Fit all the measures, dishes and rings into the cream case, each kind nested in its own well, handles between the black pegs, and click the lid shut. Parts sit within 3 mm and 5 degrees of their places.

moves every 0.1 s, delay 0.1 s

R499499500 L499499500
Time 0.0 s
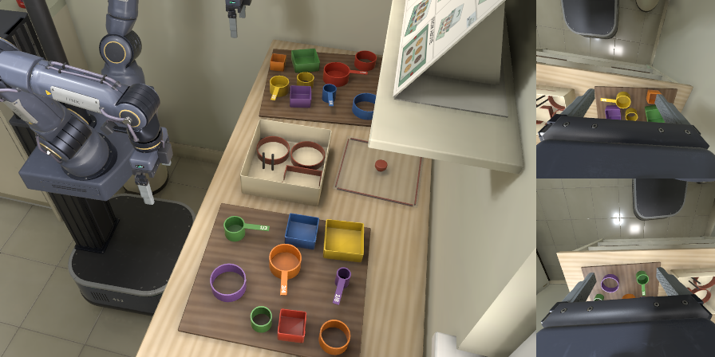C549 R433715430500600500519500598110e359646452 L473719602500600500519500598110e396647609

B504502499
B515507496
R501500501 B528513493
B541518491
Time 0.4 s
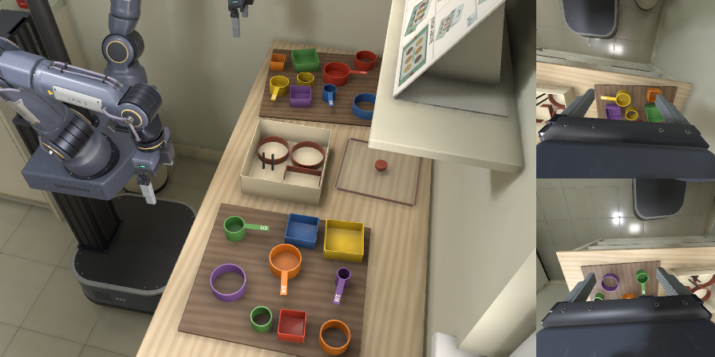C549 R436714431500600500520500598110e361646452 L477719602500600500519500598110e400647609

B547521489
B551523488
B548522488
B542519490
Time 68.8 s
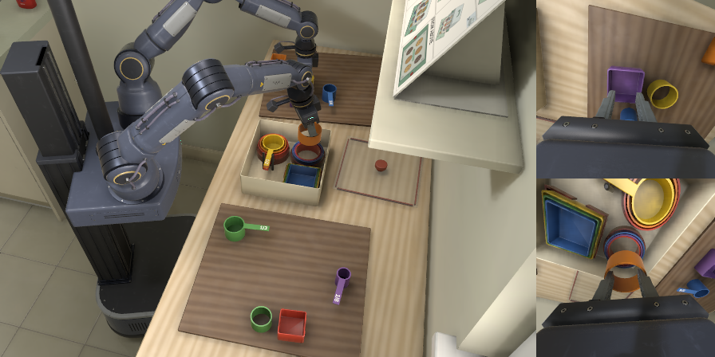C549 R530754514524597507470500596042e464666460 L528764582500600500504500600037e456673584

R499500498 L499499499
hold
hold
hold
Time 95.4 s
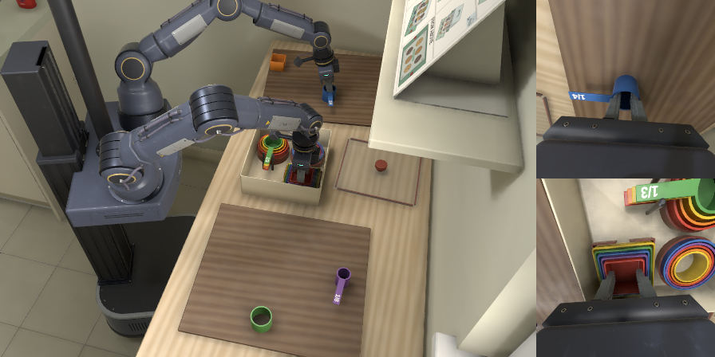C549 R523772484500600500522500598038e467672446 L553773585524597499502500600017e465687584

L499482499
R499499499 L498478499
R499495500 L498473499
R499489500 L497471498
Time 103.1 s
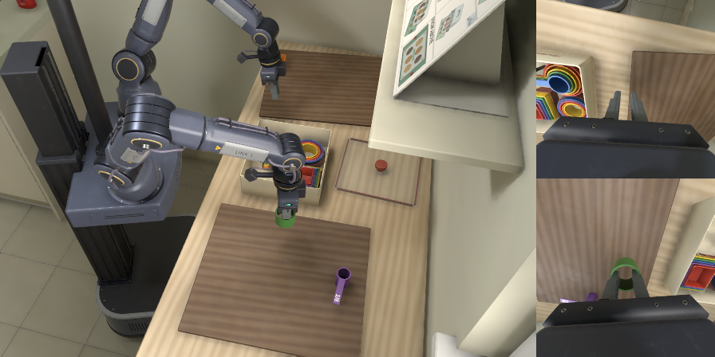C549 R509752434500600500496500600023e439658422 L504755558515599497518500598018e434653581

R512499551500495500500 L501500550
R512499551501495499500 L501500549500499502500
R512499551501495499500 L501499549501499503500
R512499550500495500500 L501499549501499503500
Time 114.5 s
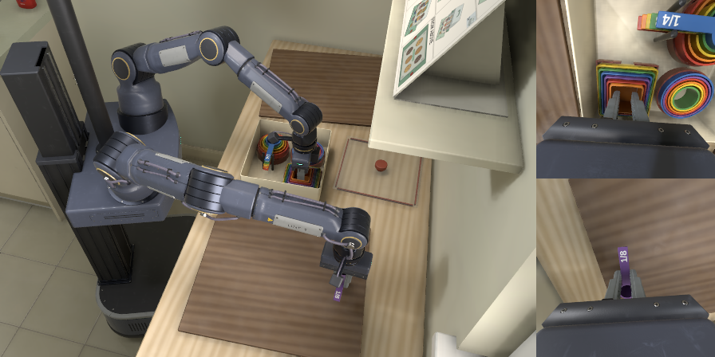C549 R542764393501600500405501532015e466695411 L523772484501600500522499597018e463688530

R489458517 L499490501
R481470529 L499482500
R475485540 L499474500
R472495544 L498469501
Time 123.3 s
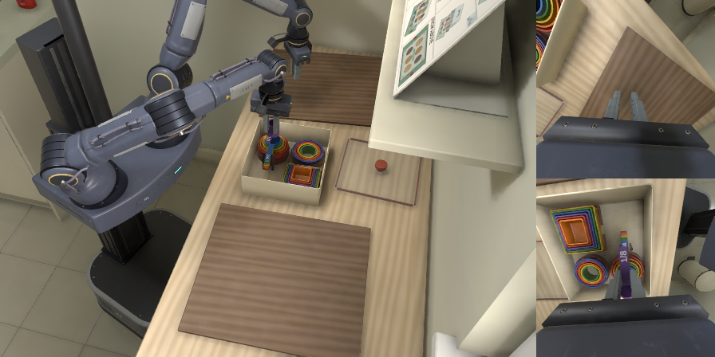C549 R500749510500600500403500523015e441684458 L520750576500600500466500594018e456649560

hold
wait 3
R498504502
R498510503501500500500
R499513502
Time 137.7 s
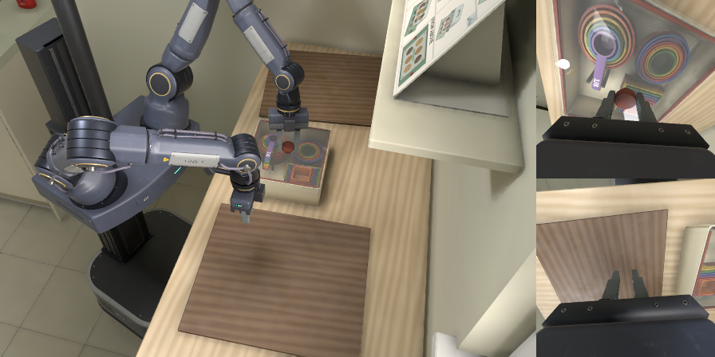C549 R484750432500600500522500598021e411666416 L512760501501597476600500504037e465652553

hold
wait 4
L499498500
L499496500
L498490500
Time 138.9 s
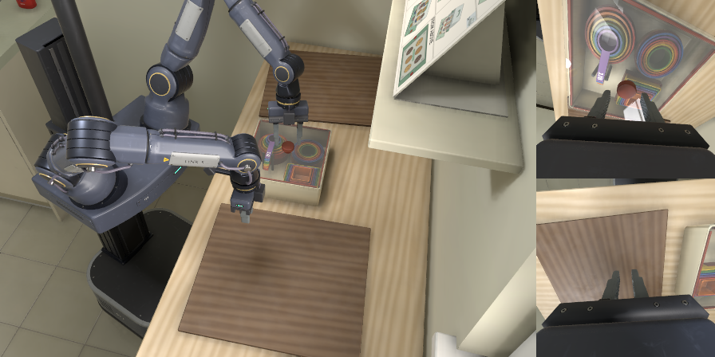C549 R484750432500600500522500598021e411666416 L512753501501597476600500504054e460650555

L478468509
L478477509
L483486507
L489493504
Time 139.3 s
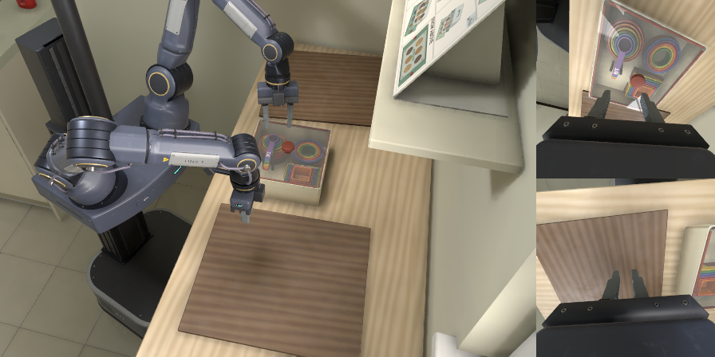C549 R484750432500600500522500598021e411666416 L505739504502597476600499504054e447646562

L495497501
hold
hold
hold
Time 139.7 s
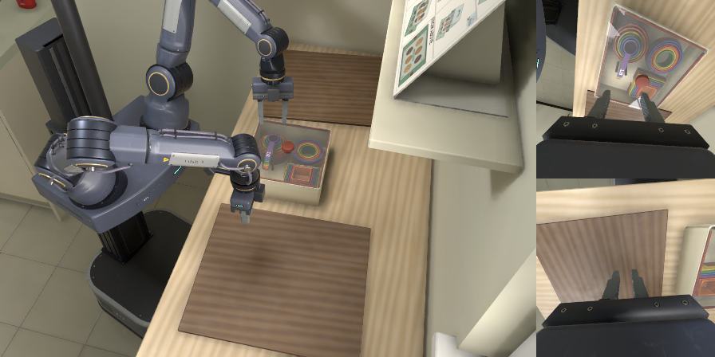C549 R484750432500600500522500598021e411666416 L501736505501597476600500504054e444646563

hold
hold
hold
hold
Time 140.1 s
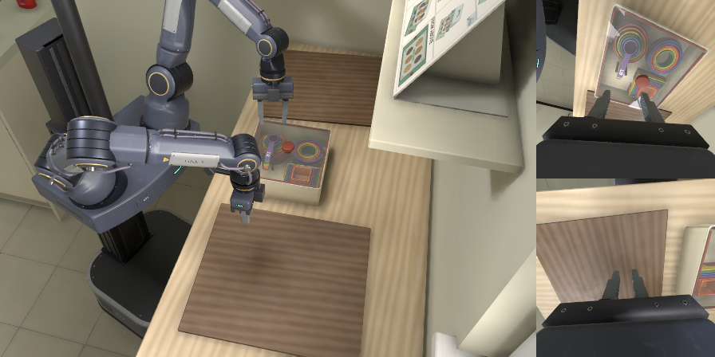C549 R484750432500600500522500598021e411666416 L501736505501597476600500504054e444646563

hold
hold
hold
hold
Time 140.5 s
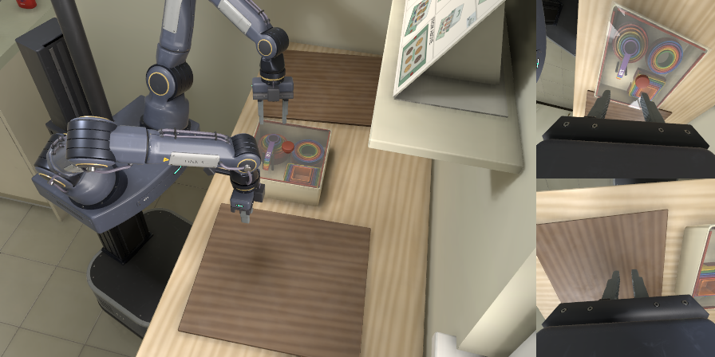C549 R484750432500600500522500598021e411666416 L501736505501597476600500504054e444646563

done
